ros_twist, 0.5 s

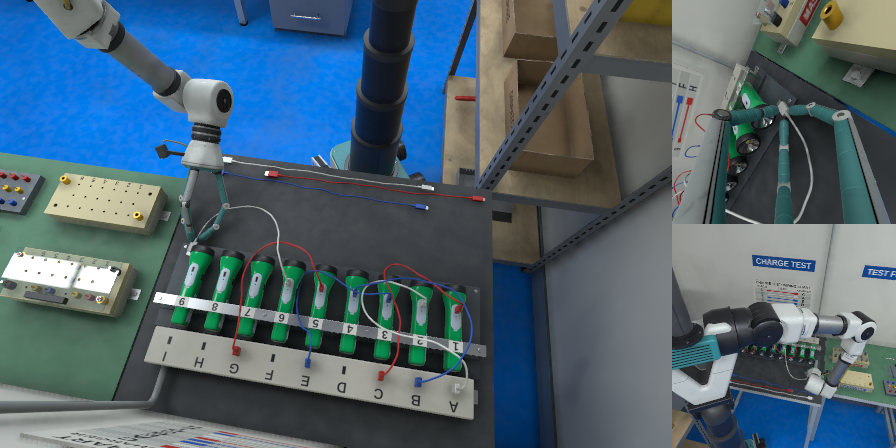R 244 -582 824, 70 -47 -53, -44 30 -85, 17, tips 0 -16 199, 13 8 199, -12 7 199. Base. Camera 668 -429 1594, -39 17 -91, 40 92 0

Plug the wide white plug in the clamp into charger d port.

twist: {linear: {x: 0.001, y: -0.001, z: -0.015}, angular: {x: 0.00, y: 0.00, z: -0.03}}
gripper: {position: 0.018}
thumb: {thumb_x: 0.000, thumb_y: 0.002, thumb_z: 0.002}
index: {index_x: -0.003, index_y: -0.001, index_z: 0.001}
middle: {middle_x: 0.002, middle_y: 0.000, middle_z: 0.001}
cmd_vel: {linear: {x: 0.000, y: 0.000}, angular: {z: 0.000}}
